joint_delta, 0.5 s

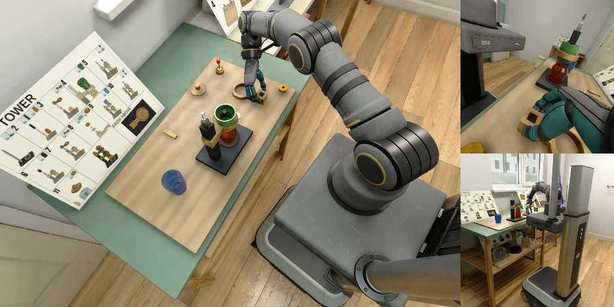R joints 22 72 -4 49 22 100 -118, 446 -131 802, -44 -6 -89, -14 99 0, 29, tips 12 18 105, 17 59 106, 3 59 106. Torso joints 523. Base. Camera 137 320 1486, 33 -29 -90, -77 -64 -8

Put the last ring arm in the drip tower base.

R498466502534509494516483t502522493i499484495m501490496 B500500500
